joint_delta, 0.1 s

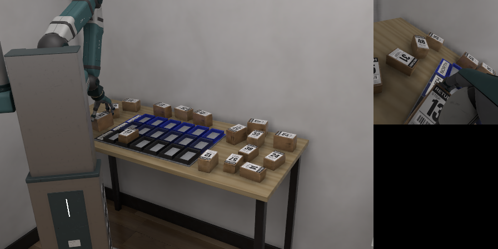R joints 25 59 142 -52 21, 363 -110 111, 3 22 -98, 75 -65 -12, 94, tips 16 -13 122, 21 98 126, 4 96 125. Torso joints 862. Base. Camera -1471 -329 851, 91 -10 -40, -12 -99 -3

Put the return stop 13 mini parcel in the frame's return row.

R569528510422390485t497517502i500487502m500482499
